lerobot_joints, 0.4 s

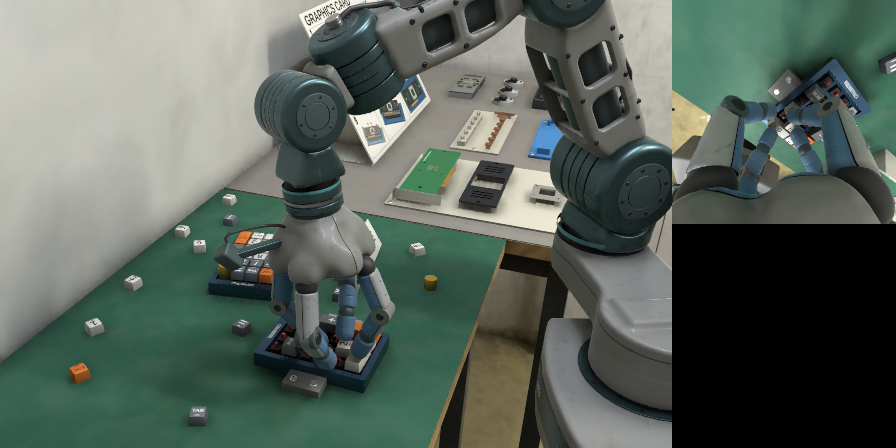R joints 83 -101 21 100 -14 65 140, 406 -14 49, -14 6 -99, -35 -94 -1, 33, tips 0 -26 157, 19 0 153, 0 26 157, -26 0 158. Torso joints 528. Base. Camera 405 639 530, 0 -89 -46, -100 -1 1
{"j1.pos": 83.2, "j2.pos": -100.9, "j3.pos": 20.7, "j4.pos": 100.3, "j5.pos": -13.8, "j6.pos": 65.3, "j7.pos": 140.4, "grip.pos": 21, "thumb_x.pos": 0.0, "thumb_y.pos": -26.0, "thumb_z.pos": 157.0, "index_x.pos": 18.8, "index_y.pos": 0.0, "index_z.pos": 153.1, "middle_x.pos": 0.0, "middle_y.pos": 26.2, "middle_z.pos": 157.2, "ring_x.pos": -26.5, "ring_y.pos": 0.0, "ring_z.pos": 157.9, "t1.pos": 527.6, "forward.pos": 0.0, "left.pos": 0.0, "turn_left.pos": 0.0}

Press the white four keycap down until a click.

{"j1.pos": 79.9, "j2.pos": -98.4, "j3.pos": 21.5, "j4.pos": 96.8, "j5.pos": -15.2, "j6.pos": 68.2, "j7.pos": 141.0, "grip.pos": 11, "thumb_x.pos": 0.0, "thumb_y.pos": -19.3, "thumb_z.pos": 154.5, "index_x.pos": 16.7, "index_y.pos": 0.0, "index_z.pos": 153.4, "middle_x.pos": 0.0, "middle_y.pos": 15.3, "middle_z.pos": 153.2, "ring_x.pos": -14.1, "ring_y.pos": 0.0, "ring_z.pos": 153.0, "t1.pos": 527.1, "forward.pos": 0.0, "left.pos": 0.0, "turn_left.pos": 0.0}
